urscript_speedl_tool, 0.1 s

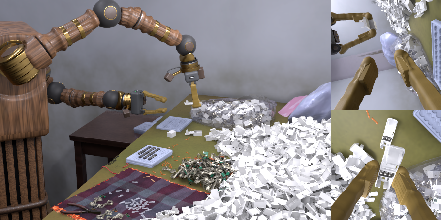R 102 590 1873, 17 99 0, -1 0 100, 19. L -18 625 1951, 93 0 -36, 0 100 0, 24. Camera 714, 0 31 95, 100 1 0

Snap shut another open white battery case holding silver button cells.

speedl(in_tool([0.074, 0.078, -0.041, 0.13, -0.04, 0.70]), a=5) # right
rq_move(222) # right
speedl(in_tool([-0.002, 0.001, 0.081, 0.00, 0.00, 0.00]), a=5) # left
rq_move(193) # left
